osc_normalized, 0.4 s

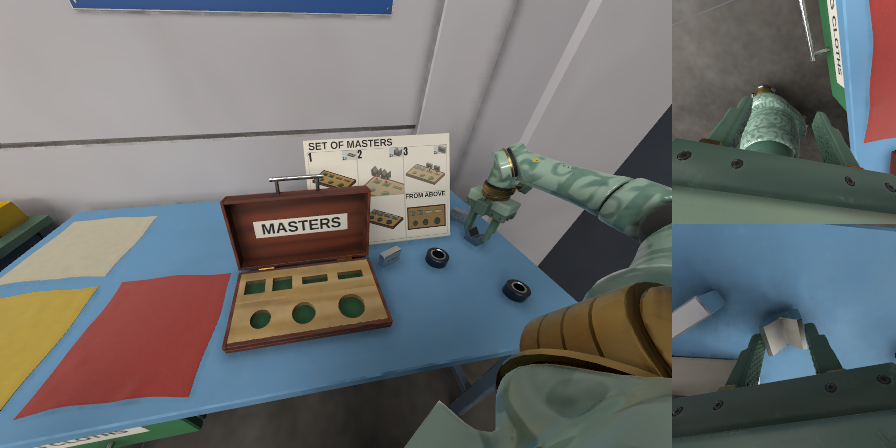R 333 -687 838, -1 -1 -100, -98 19 1, 47. L 405 290 908, 1 -1 -100, 51 -86 1, 70. Base. Head -38 38. Camera 192 -53 1257, 62 -48 -62, -62 -79 0

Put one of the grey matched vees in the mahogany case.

[0.010, 0.017, 0.001, 0.012, -0.007, -0.001, 0.15, 0.000, 0.000, 0.000, 0.000, 0.000, 0.000, -0.26, 0.000, 0.000, 0.000, 0.000, 0.000]
